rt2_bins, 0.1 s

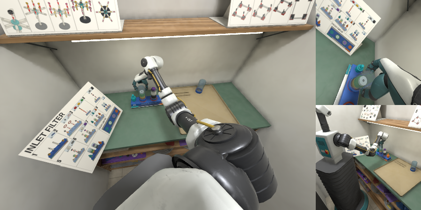R 579 -313 155, -1 0 -100, 70 71 -1, 51, tips 15 14 125, 24 79 125, 6 79 125, -10 40 60, -21 40 54. Base. Head -38 50. Camera 60 -52 669, 49 -39 -78, -62 -79 1

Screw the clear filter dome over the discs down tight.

0 128 128 128 127 128 88 159 128 128 128 128 128 128 128 128 128 128 128 128 128 128 128 128 128 128 128 128
